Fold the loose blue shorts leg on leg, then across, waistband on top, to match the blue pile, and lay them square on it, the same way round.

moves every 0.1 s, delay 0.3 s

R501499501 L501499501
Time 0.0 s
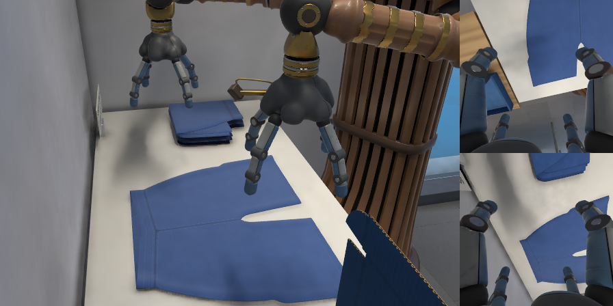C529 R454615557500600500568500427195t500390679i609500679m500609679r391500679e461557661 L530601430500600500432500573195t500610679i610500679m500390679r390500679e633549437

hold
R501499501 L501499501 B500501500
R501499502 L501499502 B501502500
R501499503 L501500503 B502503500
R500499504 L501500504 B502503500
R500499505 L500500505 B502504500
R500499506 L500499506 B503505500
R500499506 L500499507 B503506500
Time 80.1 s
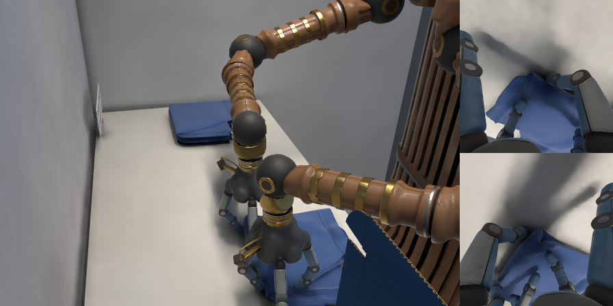C529 R518676478508600500600492497060t500461679i643500660m500541678r357500661e515591581 L528676427507600500400507503061t500540679i642500661m501459679r354500657e612588376

R504501501t500505500m500496501 L504500501t500494500m500504501
R504501501t500505500m500496501 L504500500500500501500t500494500m499504501
R503501501t500505500m500496501 L504501500t500494499m499505500
R504502501t500506499m500496500 L504501501t500493499m500505500
R504502501500500501500t500506499m500495500 L504501501500500501500t500494499m500505500
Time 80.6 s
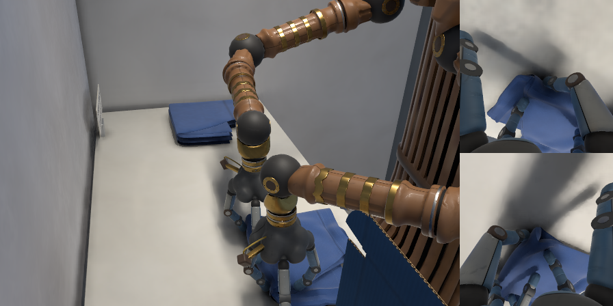C529 R519676478506600500600494496047t500468679i643500660m500535678r357500661e515591581 L530676427507600500400507504047t500532679i642500661m501465679r354500657e614587376

R504502501t500506499m500495500 L504501501t500494499m500504500
R504502501t500505500 L504501501t500494499m500499500
R504502501500500501500t500505500m499501501 L504501500t500494499
R504502501t500506500 L504501500t500494500
R504502501500500502500t500507499 L504501500500500501500t500494499
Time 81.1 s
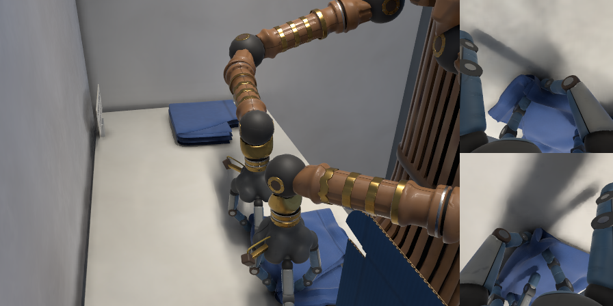C529 R521676478506600500600494497035t500475679i643500660m501529678r357500661e515591581 L532676427506600500400506504034t500525679i642500661m500471678r354500657e616587376

R505503501t500507499m500503501 L505501500t500494499
R505503501t500508499 L505501500t500493499
R505502501t500508496i502500498m500493498 L504500500m500496502
Rt500518489i499500501m500477489r501500500 L503500500t500494499
Rt500527481i495500504m500464478r504500504 Lt500493499
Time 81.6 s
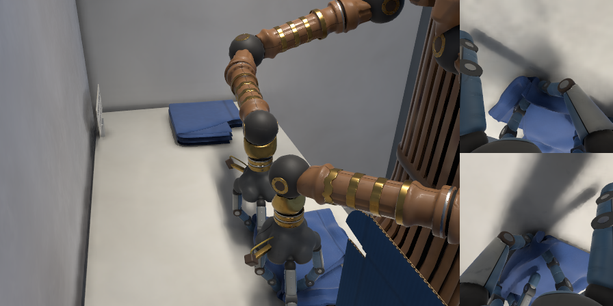C529 R522676478505600499600495496027t500481680i643500660m500528678r357500661e515591581 L533676427505600500400505504027t500518679i642500661m500472677r354500657e618587375

Rt500524482i492500506m500465476r507500506 L502501500t500493499
Rt500519485i492500506m500471479r507500505 Lt500493496i503500497m500505499r501500501
Rt500519486i492500506m500471480r507500505 Lt500483489i500500499m500522490r506500505
Ri492500505r507500504 Lt500474481i497500503m500535479r507500506
Ri493500505r507500504 Lt500474481i494500504m500535477r508500506
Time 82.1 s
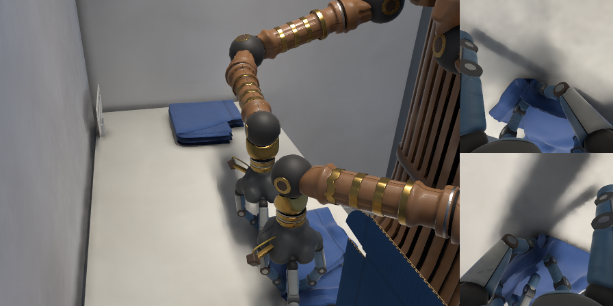C529 R523676477505600500600495497004t500493674i638500665m500517673r362500665e515591581 L534676427505600500400505504022t500512680i642500661m500471677r354500657e619587375

Ri495500503r507500504 Lt500476482i494500504r508500506
Ri496500502r508500504 Li493500505m501530480r508500506
Ri499500500r507500504 Li492500505r508500505
Ri498500501r506500503 Li492500505r508500505
Ri496500502r505500502 Li493500504r508500505
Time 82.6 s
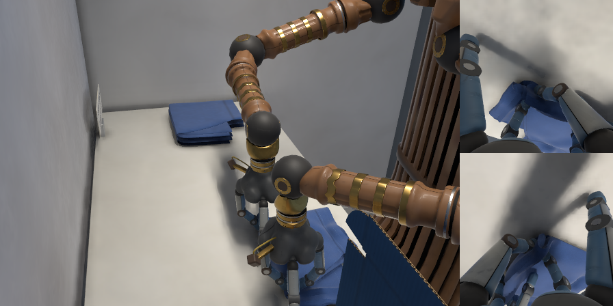C529 R523676477505600500600495497004t500493674i627500672m500517673r373500672e515591581 L534677427505600500400505504007t500506676i634500667m499479674r363500665e619587375

Li493500504r508500505
Ri496500502r503500501 Li494500503r509500505
Ri497500501 Li495500502
R501499501i497500501 L501499500i496500502r506500503
R502497501i497500501 L502496500499499501500i496500502r505500502
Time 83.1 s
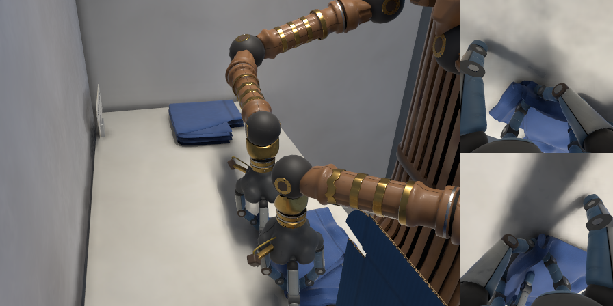C529 R523676477505600500600495496004t500493674i622500675m500517673r383500676e515591581 L534677427505600500400505504007t500506676i624500673m499479674r375500672e619587375

R502494502i497500501 L503494500r505500502
R503492502 L503492500r504500502
R503491502 L503491501
R503490502500500501500 L504490501i499500500
R504489502 L504489501
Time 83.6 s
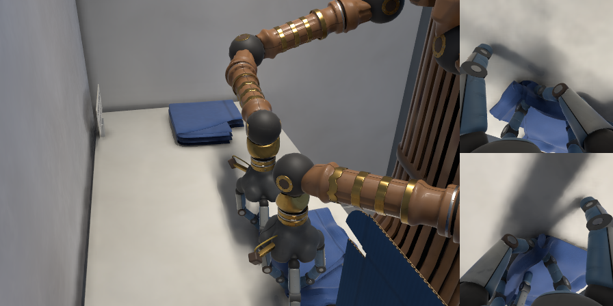C529 R523675478504600500600496496004t500493674i617500676m500516673r384500677e515591581 L534675427504600500400504503007t500506676i617500677m499479674r382500676e620587375

R505488502 L504487502500500501500
R505487502 L504486502e504498499
R505485502e498491496 L505486502
R505484502e498490496 L505485501
R505484502500500501500e498491498 L505484501
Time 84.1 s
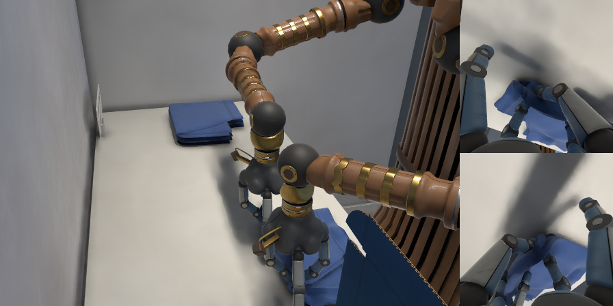C529 R525670478503600499600497496004t500493674i616500677m500516673r384500677e514589582 L536670427503600500400503503007t500506676i615500677m499479674r384500677e622584374

R506484502 L506484502
R506483502 L506483502500500501500
R506483503 L507482503
R507482503 L507482503
R507482502 L507482502
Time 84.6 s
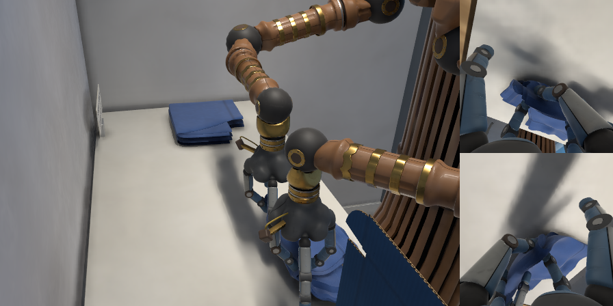C529 R527663478503600500600497496004t500493674i616500677m500516673r384500677e513584582 L538663428503600500400503503007t500506676i615500677m499479674r384500677e625580373

R507482502501500501500 L507482502
R508482503 L507481502500500500500
R508481503e498488499 L508481503
R507481503 L508481503
R507482503 L508481503500500500500
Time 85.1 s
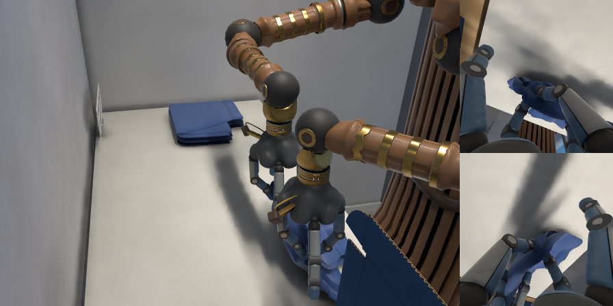C529 R531652479502600500600498496004t500493674i616500677m500516673r384500677e512580582 L542652428502600500400502503007t500506676i615500677m499479674r384500677e628575372

R508483503 L507482502500500501500
R508483502500500501500 L507483502
R508483502 L507483502e504497500
R507483503 L508484502e504496500
R506485503 L507485502
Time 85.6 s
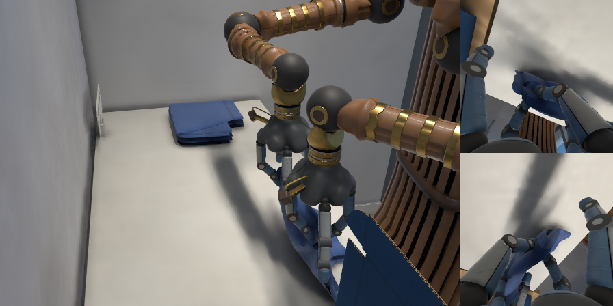C529 R535642480501600500600499496004t500493674i616500677m500516673r384500677e511575582 L546642429501600500400501503007t500506676i615500677m499479674r384500677e631569372

R506486502 L507486502500500500500
R506487502 L506487502m501530480
R506488502 L505488502
R505490502 L505489502
R505491502 L504491502
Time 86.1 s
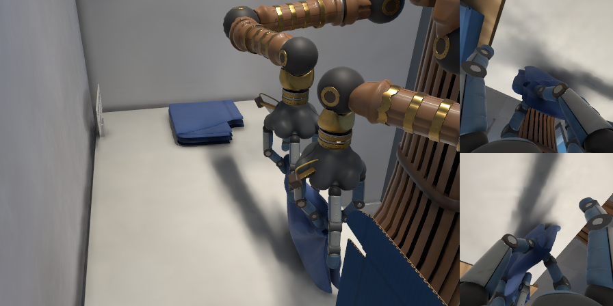C529 R538634481500600500600500496004t500493674i616500677m500516673r384500677e511570581 L549634430500600500400500503007t500506676i615500677m499479674r384500677e635565372

R504494502 L503494502
hold
hold
hold
hold
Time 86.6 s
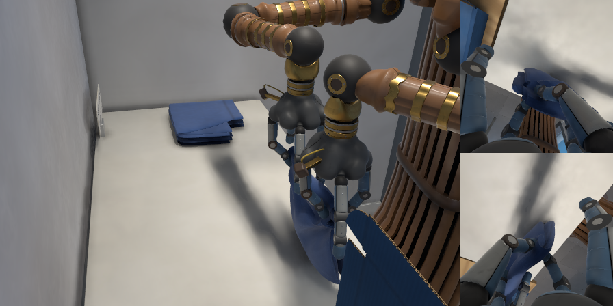C529 R540629481501600500600499496004t500493674i616500677m500516673r384500677e510568581 L551629431500600500400500503007t500506676i615500677m499479674r384500677e636562371

R501498502
R501498503e499496502 L501498502
hold
hold
hold
hold
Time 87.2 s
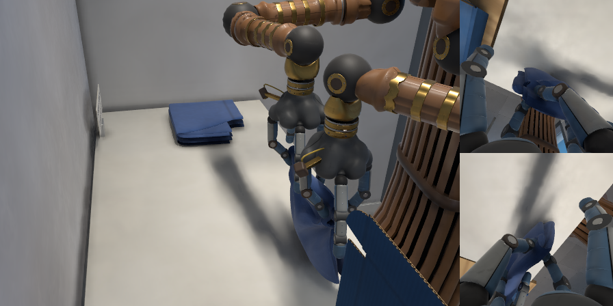C529 R540629482501600500600499496004t500493674i616500677m500516673r384500677e510568581 L551629431500600500400500503007t500506676i615500677m499479674r384500677e636562371

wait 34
R501498502 L501498502
R501497502 L501497502
R501496503 L501496502
R501496503 L501496502
R500496503 L501495503
R500495503 L501495503
R501495503 L500495504
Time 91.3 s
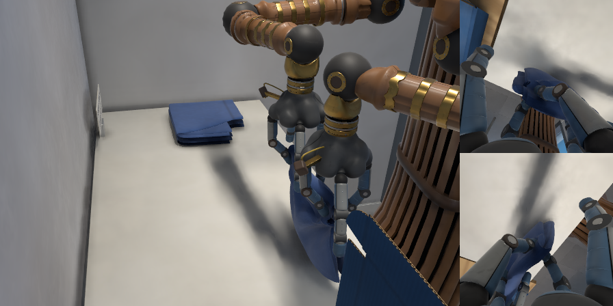C529 R540629482501600500600499496004t500493674i616500677m500516673r384500677e510567582 L551629431500600500400500503007t500506676i615500677m499479674r384500677e636562371

R501494504 L500494504
R500494505500499501500 L501493504
R500494505 L501493504
R501493505500500500500 L500493505
R501493506 L500493506
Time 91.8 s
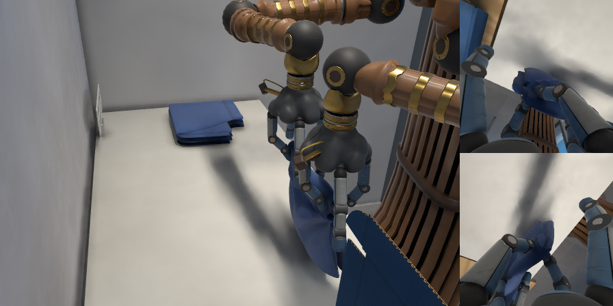C529 R540626483501600500600499496004t500493674i616500677m500516673r384500677e510566583 L551626432500600500400500503007t500506676i615500677m499479674r384500677e634560371

R500493507 L500493506
R500493507 L500493507
R500492508 L500492508
R500492509 L500492509
R500493510 L500492509
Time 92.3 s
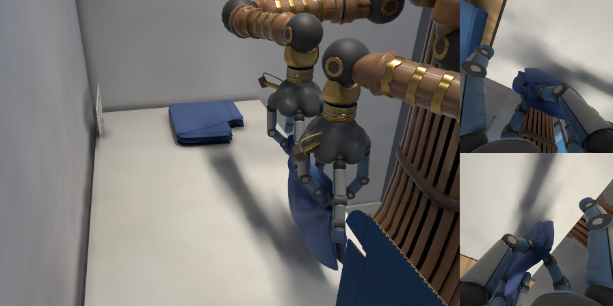C529 R540623486500600500600500497004t500493674i616500677m500516673r384500677e509565585 L550623435500600500400500503007t500506676i615500677m499479674r384500677e632558371

R499493510 L500493510
R499493511 L499492511
R499492512 L499492512
R499492513 L499493513
R498493514e499494510 L498493513
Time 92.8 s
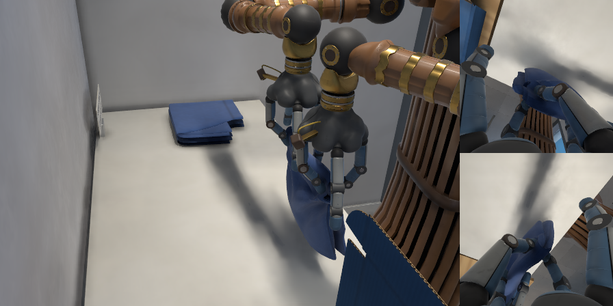C529 R539620490500600500600500497004t500493674i616500677m500516673r384500677e509563589 L550620439500600500400500503007t500506676i615500677m499479674r384500677e627555371

R498493515 L498492514
R498493516 L498492516
R498493517 L498493517
R498493518 L498494518
R497494519e499486519 L498494519
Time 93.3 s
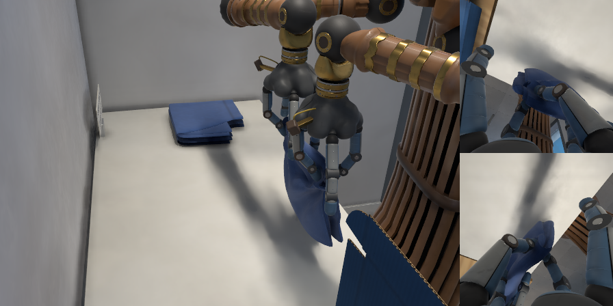C529 R538616497500600500600500497004t500493674i616500677m500516673r384500677e508561596 L548616446500600500400500503007t500506676i615500677m499479674r384500677e620552371

R497494520e500476522 L497493520e477498503
R497494522e501483522 L497493521e476501503
R497494523e501493521 L497494523e474497505
R496494524 L496495524
R496495525 L496495525
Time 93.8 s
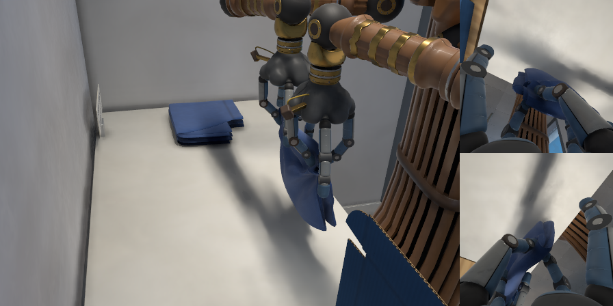C529 R535613507500600500600500497004t500493674i616500677m500516673r384500677e508555606 L546613456500600500400500503007t500506676i615500677m499479674r384500677e608548373

R496495526 L496495526
R496495527 L496495526
R496496528 L496495527
R495496529e506500529 L496495529
R495496530501500500500e507497530 L495496530
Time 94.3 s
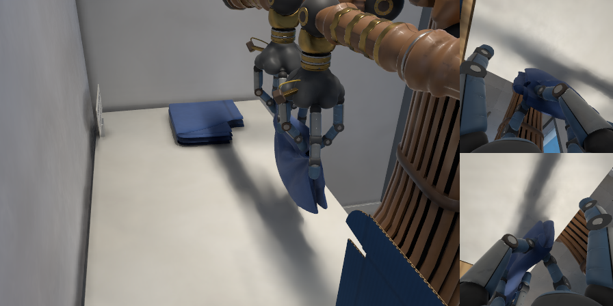C529 R533611520500600500600500497004t500493674i616500677m500516673r384500677e509554620 L544611469500600499400500503007t500506676i615500677m499479674r384500677e592544378

R495496531 L494496531
R495497532 L494497532
R494497533e512499536 L494497533
R494497534e515485538 L494497534
R494497535e518482539 L494497535e465497526
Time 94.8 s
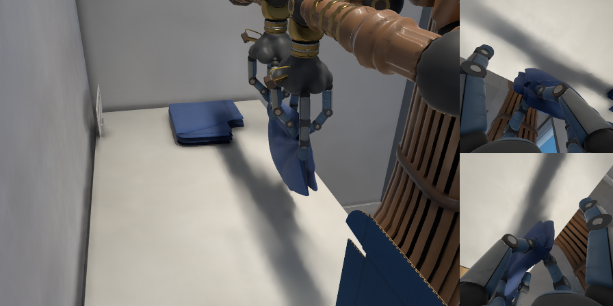C529 R530609536500600500600500497004t500493674i616500677m500516673r384500677e513554637 L540609485500600499400500503007t500506676i615500677m499479674r384500677e573540387

R494497536e519492538 L494497535e466499529
R494498536e520503537 L494498536e468498529
R493497537e521505536 L493497537e469497531
R493498537e522506535 L493498537
R493498537e523506533 L493498537
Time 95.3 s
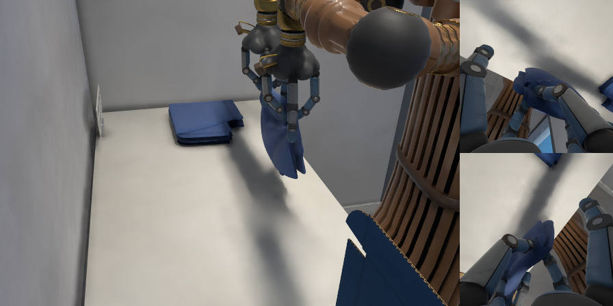C529 R526608554500600500600500497004t500493674i616500677m500516673r384500677e522549657 L537608503501600499400501503007t500506676i615500677m499479674r384500677e553537402

R493499538e525507533 L493498537
R493499538e527506533 L493498538
R493499538e527505529 L493499538
R492498538e529499529 L493499537
R492499538e533484529 L493499537501500501500
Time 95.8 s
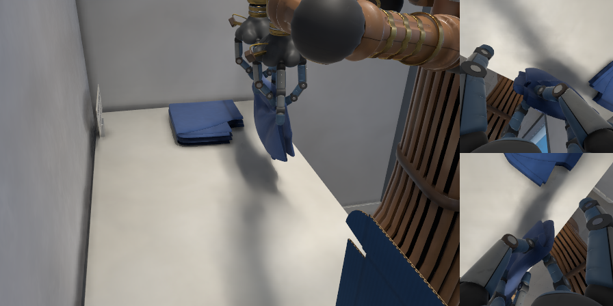C529 R521607575500600500600500497004t500493674i616500677m500516673r384500677e535552677 L532607524501600499400501503007t500506676i615500677m499479674r384500677e537534421

R493499538e533484526 L493499538
R493498537e530497523 L493498537
R493498537e528505520 L492499537
R493499537e527506518 L492499537
R493499537e527505517 L493499536
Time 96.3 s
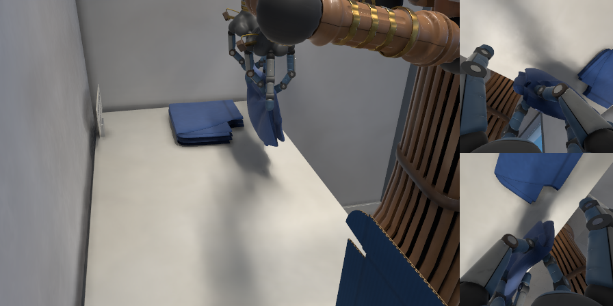C529 R517607597500600500600500497004t500493674i616500677m500516673r384500677e553549694 L527607546500600499400500503007t500506676i615500677m499479674r384500677e525533443

R493499536e525507515 L493499535
R493499535e524505513 L493500535
R493499534e522503511 L493499534
R494499533e521504510 L493499533
R494499533e518506508 L493499532
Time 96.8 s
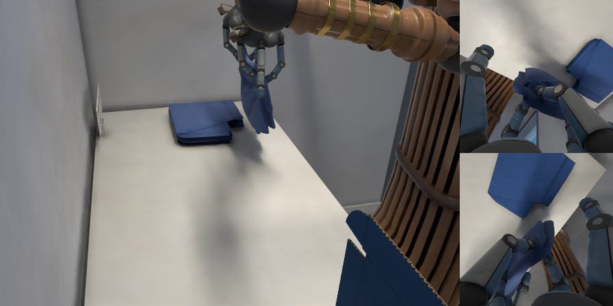C529 R512607616500600500600500497004t500493674i616500677m500516673r384500677e569552704 L523607565500600499400500503007t500506676i615500677m499479674r384500677e519533464

R501499499 L501499499500500500500
hold
hold
R500500501
hold
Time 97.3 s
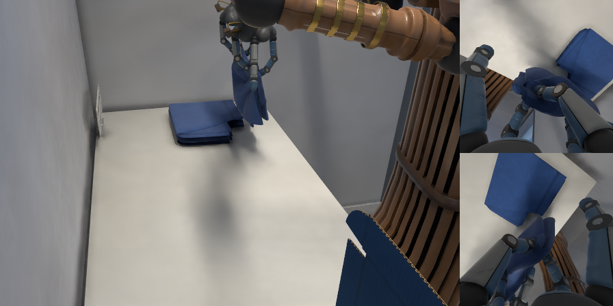C529 R510608630500600500600500497004t500493674i616500677m500516673r384500677e577553707 L520608581501600499400501503007t500506676i615500677m499479674r384500677e518535478

hold
R501498499
hold
hold
hold
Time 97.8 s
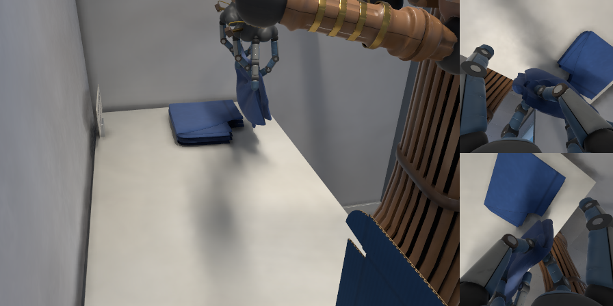C529 R510608630500600500600500497004t500493674i616500677m500516673r384500677e577553707 L520607580500600499400501503007t500506676i615500677m499479674r384500677e518534476

hold
hold
hold
hold
hold
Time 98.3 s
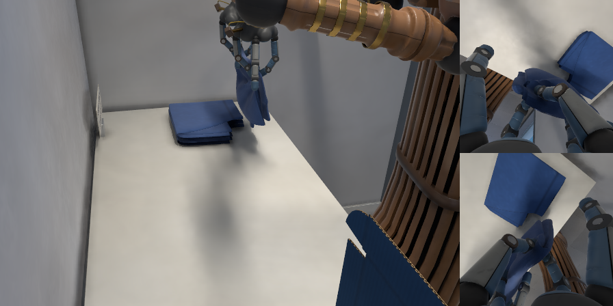C529 R509608630500600500600500497004t500493674i616500677m500516673r384500677e577553707 L520607580500600499400501503007t500506676i615500677m499479674r384500677e518534476

hold
hold
hold
hold
hold
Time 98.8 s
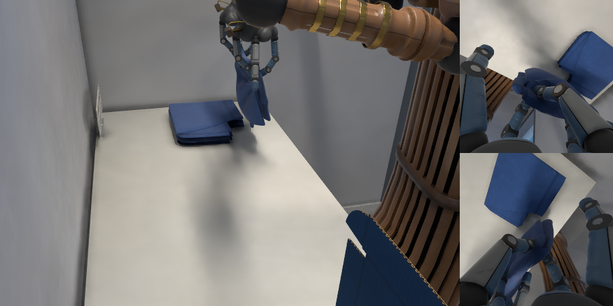C529 R509608630500600500600500497004t500493674i616500677m500516673r384500677e577553707 L520607579500600499400501503007t500506676i615500677m499479674r384500677e518534476

hold
hold
hold
hold
hold
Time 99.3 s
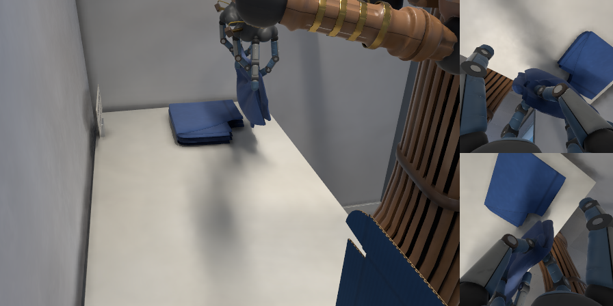C529 R509608630500600500600500497004t500493674i616500677m500516673r384500677e577553707 L520607579500600499400501503007t500506676i615500677m499479674r384500677e518534476

hold
hold
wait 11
R498498498500499500500 L500499498500499500500 B500502498
R495498496500498500500 L498499497 B499504493
R493499494500498500500 L497498495500498500500 B498507489
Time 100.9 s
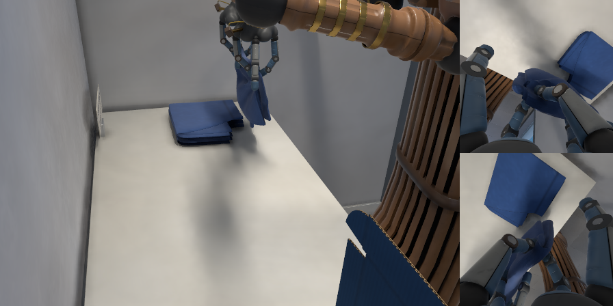C529 R509608630500600500600500497004t500493674i616500677m500516673r384500677e577553707 L520607579500600499400501503007t500506676i615500677m499479674r384500677e518534476

R491499494500497500500 L496498494500497500500 B498509486
R489498493500496501500 L495498494501496500500 B498511483
R486498492500496501500 L493499494501496500500 B497512481
R486499492500496500500 L492499494500496500500 B497513480
R486499493501496500500e484497493 L493499494500496500500 B497513480
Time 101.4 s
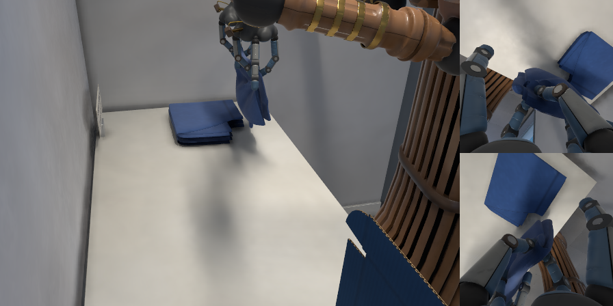C529 R509608630501600500600499497004t500493674i616500677m500516673r384500677e579553705 L520607579501600499400501503007t500506676i615500677m499479674r384500677e517534475

R486498493501496501500 L493499494500496500500 B498512480
R487498492500497501500 L494499494500496501500 B498511481
R489499494500497500500 L494499495500497501500 B498510484
R491499495500497500500 L496499496500498500500 B498509487
R494498495 L497498496500498500500 B498507490
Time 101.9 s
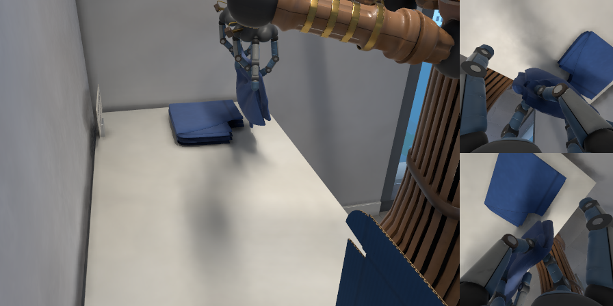C529 R509607629500600500600500497004t500493674i616500677m500516673r384500677e584553699 L520607579501600500400501503007t500506676i615500677m499479674r384500677e513534475

R497498497500499501500 B499504493
L501499498
hold
hold
R501499498
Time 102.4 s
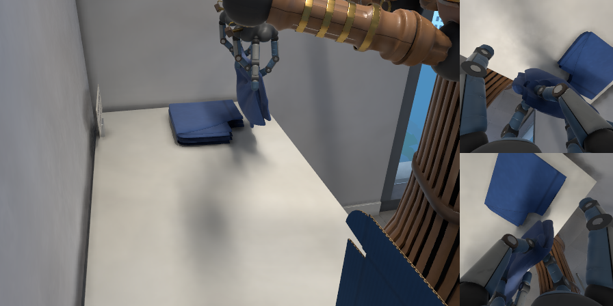C529 R509607629500600500600500497004t500493674i616500677m500516673r384500677e588553696 L520607579500600499400500503007t500506676i615500677m499480674r384500677e511534476

hold
L501498498
hold
hold
R501499499
